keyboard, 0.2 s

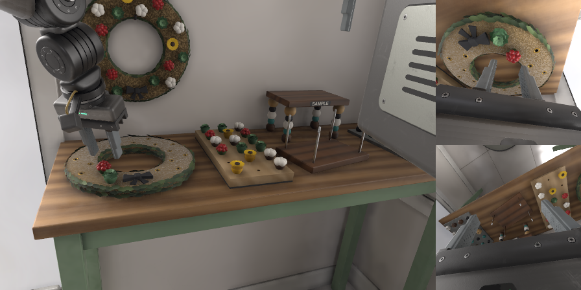R 289 -7 602, 0 100 0, -100 0 -8, 110. L -212 251 576, 6 94 34, -98 0 18, 40. Camera 328, 2 37 93, 100 -5 0

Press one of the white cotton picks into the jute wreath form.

L> d38 r5 w6 e1
